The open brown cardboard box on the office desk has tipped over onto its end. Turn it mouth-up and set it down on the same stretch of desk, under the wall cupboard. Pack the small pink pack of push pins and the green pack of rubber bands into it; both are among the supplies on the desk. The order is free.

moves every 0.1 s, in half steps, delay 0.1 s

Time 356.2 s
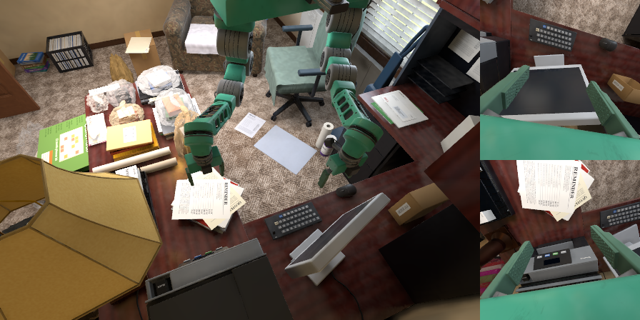C556 R469708369500600500593500537104e489680454 L584700364500600500593500537104e595661455

hold
B500500495
B500500482
B500500465
B500499451
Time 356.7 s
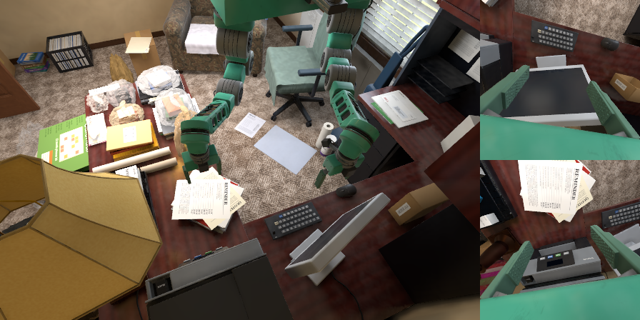C556 R463708373500600500595500532104e487680457 L577700363500600500595500532104e593661453

B500499440
B500499435
B500500435
B500500442
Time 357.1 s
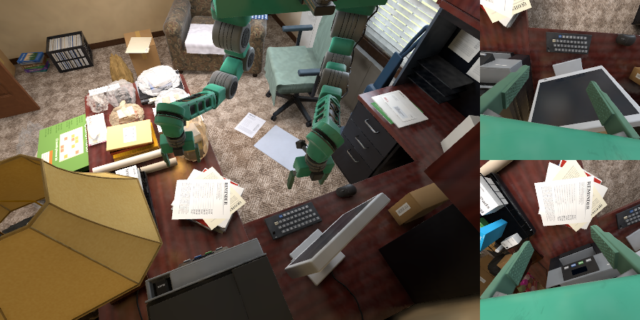C556 R440708392500600500599500513104e480680470 L550700360500600500599500513104e583661445

B500499451
B500499465
B500500482
hold
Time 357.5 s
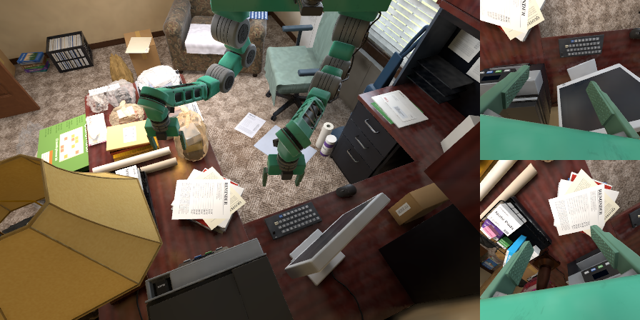C556 R429708404500600500600500502104e477680478 L534700360500600500600500502104e577661441

hold
hold
hold
L502502503
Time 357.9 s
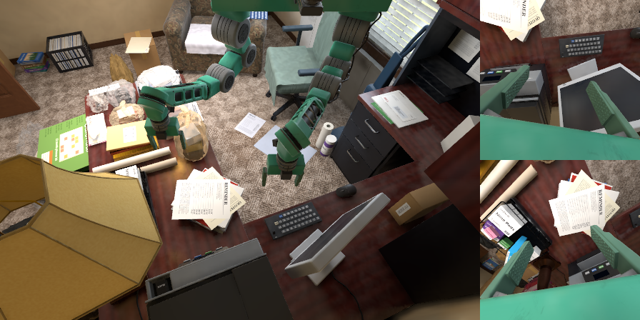C556 R429708404500600500600500502104e477680477 L535700360500600500600500502104e577661441

L516518518499498498500
L533538536498496497500
L549556548495494493500
L561562555493494490500
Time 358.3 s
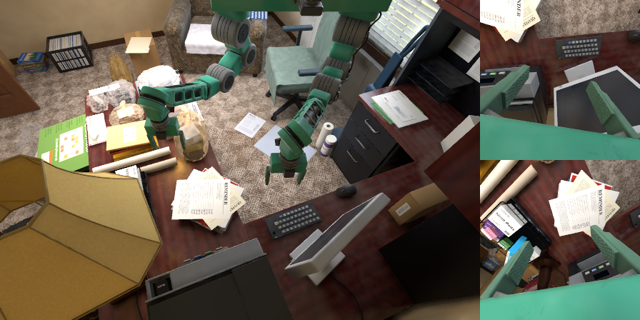C556 R429708404500600500600500502104e477680477 L542707367502600497600498505104e582670449

L570566553493496487500
L576566549494498485500
L583564544493498483500
L585562540492500481500
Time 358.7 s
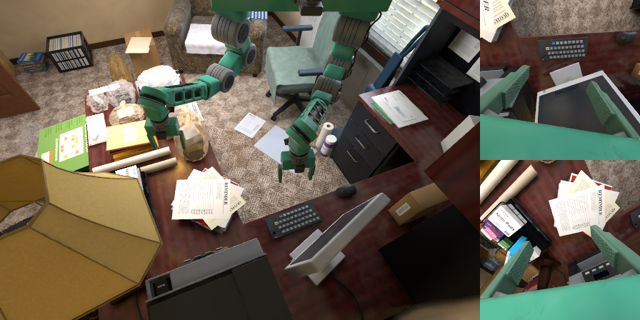C556 R429708404500600500600500502104e477680477 L558721377512599492599488508104e590683464

L590562537492502479500e538538567
L594558531493506476500e536530565
L596554527493508476500e534528562
L598554524491508474500
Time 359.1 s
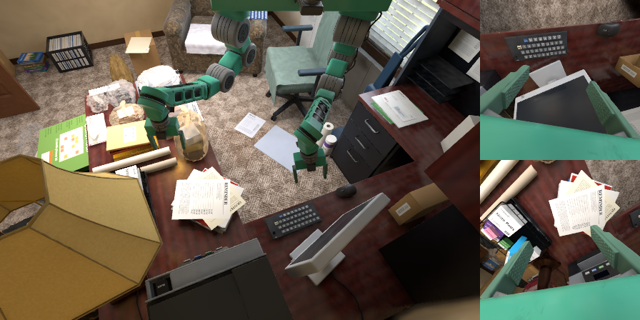C556 R429708404500600500600500502104e477680477 L578733385528595485596473505104e598691479

L600550520492510471500
L602550518494514470500
L602548516495516469500
L604544512497518468500
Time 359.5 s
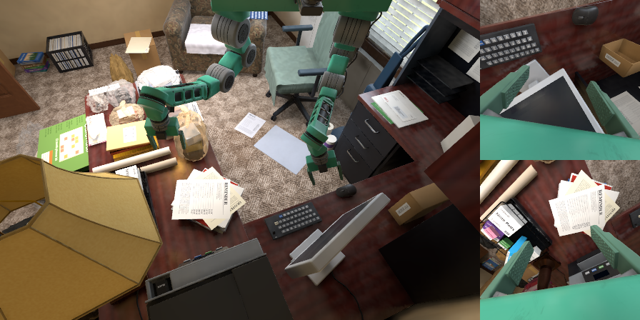C556 R429708404500600500600500502104e477680477 L600744389545586477588453498104e605697492

L599538508497520468500
L596536507497522468500e516508550
L593536507500524468500e514504547
L590532505502524469500e509504540
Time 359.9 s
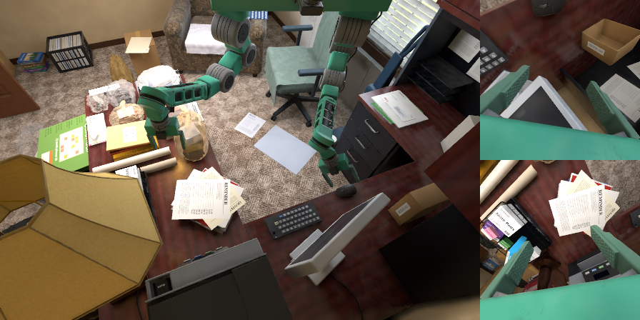C556 R429708404500600500600500502104e477680477 L621752390560573467573434485104e608699502

L583526502504524470500
L577524501504524470500
L574522501505526469500
L567520501506526471500
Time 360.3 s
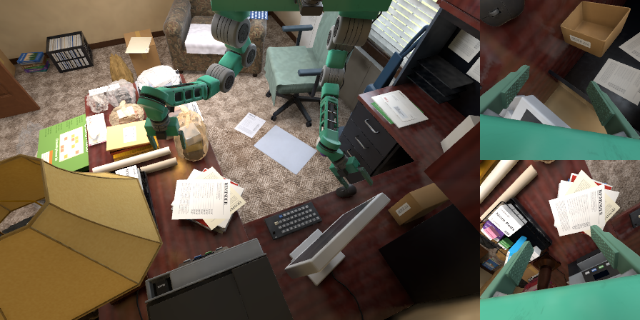C556 R429708404500600500600500502104e477680477 L639758391568560458553420470104e609700510

L564518501507526473500
L562518500510526473500
L557516501510524473500
L554514500510526473500
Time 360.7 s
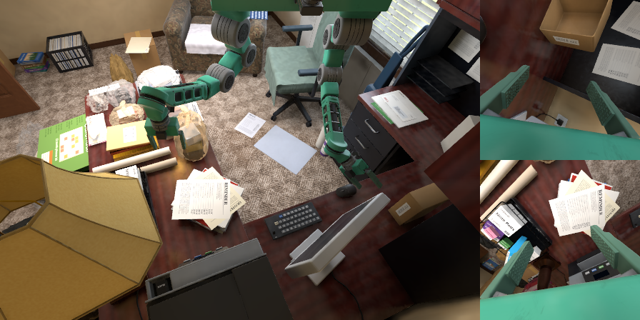C556 R429708404500600500600500502104e477680477 L652762391570550448529415457104e607701514

L550512498511526475500
L547512501513526474500
L544510500513526474500
L541510503514526475500
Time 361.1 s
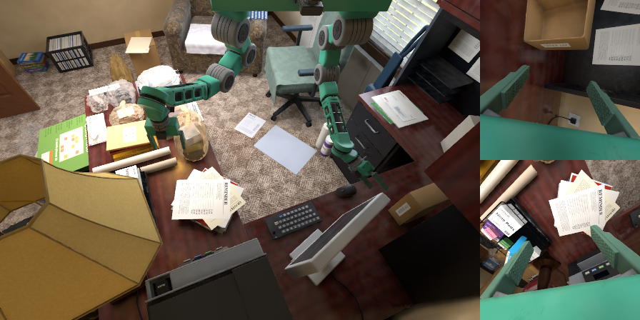C556 R429708404500600500600500502104e477680477 L662764391567542439502416445104e603702516

L540508501514524475500
L537508500516524474500
L531508502516524474500
L530506504517524476460
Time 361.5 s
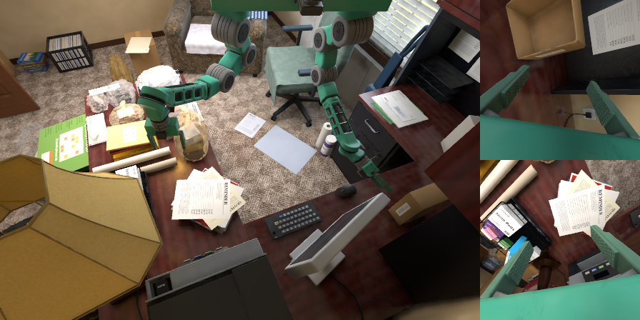C556 R429708404500600500600500502104e477680477 L670766392563537432476425438104e600703515

L528506505515524477460
L528504505515524477460
L525504504517524476500
L523504505517524476460
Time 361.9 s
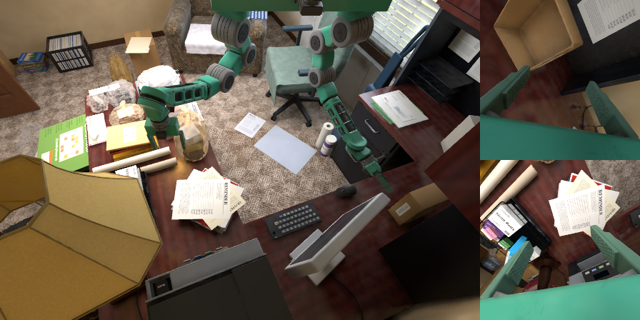C556 R429708404500600500600500502104e477680477 L676767393556535425452440436094e598703513

L519504506517524476460
L517504507518524477460
L517502507518524477460
L516502506517524476500
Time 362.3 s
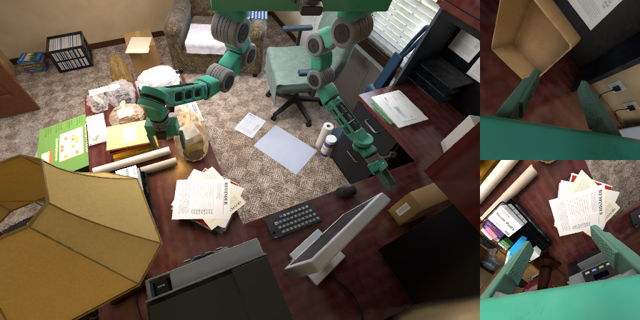C556 R429708404500600500600500502104e477680477 L681768394548536420431459440058e597703511

L513504508517524476500
L513502508517522476500
L511502509517522476500
L509500509517524476500
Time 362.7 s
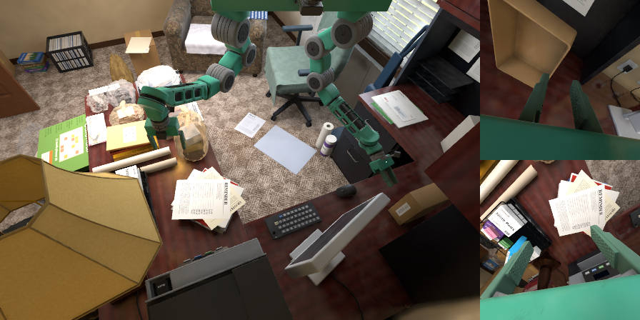C556 R429708404500600500600500502104e477680477 L683768396541538417416481450036e596704509

L507500510518524477500
L507502510517522478500
L505502507510514486500
L501500502504506495500
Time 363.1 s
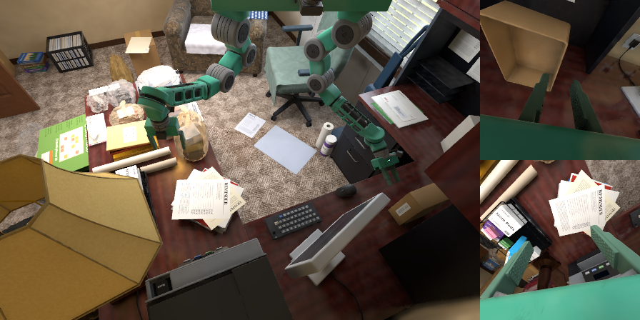C556 R429708404500600500600500502104e477680477 L685768398534542416407500462036e596705507

hold
hold
L509510479
L517522456
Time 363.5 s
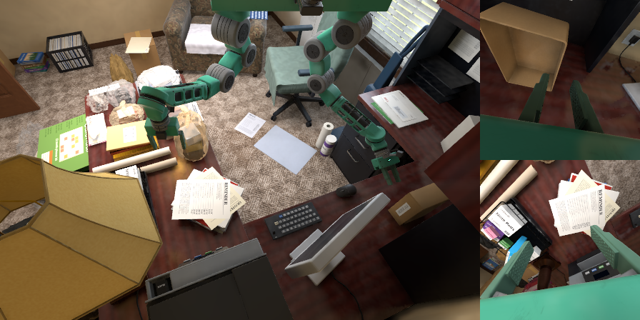C556 R429708404500600500600500502104e477680477 L686770395533542416407500463036e598705506

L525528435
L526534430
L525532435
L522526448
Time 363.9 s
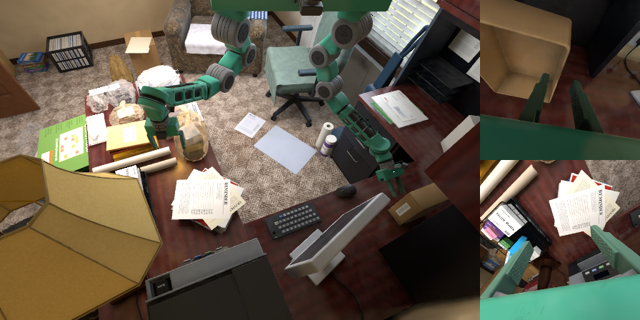C556 R429708404500600500600500502104e477680477 L691776382533542416407500463036e609708496

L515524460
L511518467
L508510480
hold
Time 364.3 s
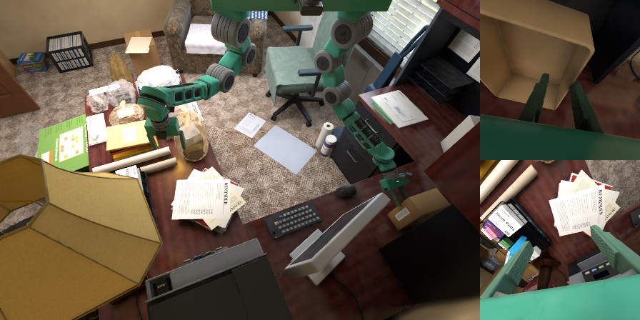C556 R429708404500600500600500502104e477680477 L693780374534542416407500463036e615709489

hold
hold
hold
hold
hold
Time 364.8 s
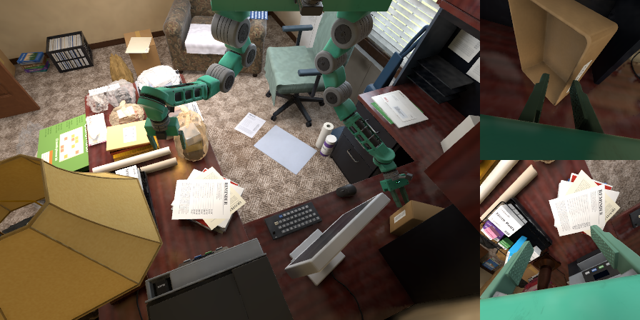C556 R429708404500600500600500502104e477680477 L693780375534542416407500463036e615709489

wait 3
L495500493500514500500
L491500484500530500500
L492498481500536500500
L490500483500538500500
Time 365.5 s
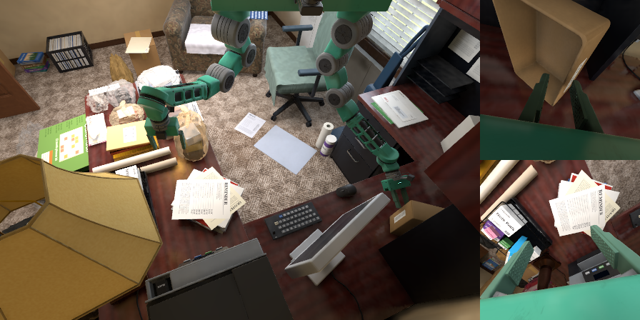C556 R429708404500600500600500502104e477680477 L692780372518542411402500480036e620709486

L488502487500538500500
L490498485501536502500
L490498485501536502500
L491500487500536500500
